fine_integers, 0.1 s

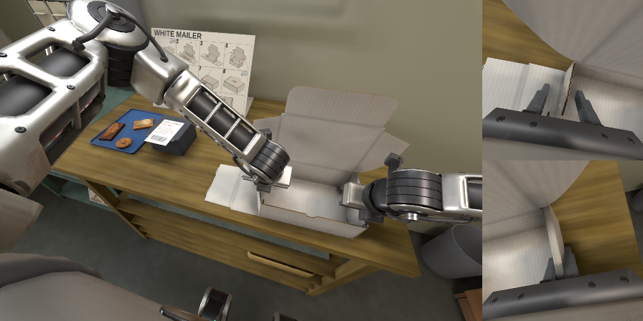R 425 -181 24, 42 1 -91, 2 -100 0, 9. L 436 46 25, 47 2 -88, 4 -100 0, 50. Base. Head 17 48. Camera 114 23 457, 64 19 -74, 29 -96 0
42539,-18116,2386,-30603,-365,-6701,856,43611,4556,2505,-30390,-567,-7508,5005,0,0,0,2950,8382

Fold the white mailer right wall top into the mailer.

42752,-18130,1576,-30580,-234,-7000,0,42476,4919,6411,-30354,-485,-7786,5005,2,-5,-3,2944,8378
